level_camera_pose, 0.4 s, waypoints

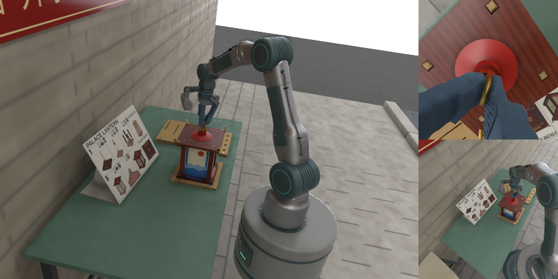R 45 699 1304, 0 100 0, -92 0 -39, 6. Base. Camera 985, 6 51 86, 99 -11 0
R511675576500600500408500461006 B500500500

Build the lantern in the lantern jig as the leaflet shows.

R511675576500600500413500549000
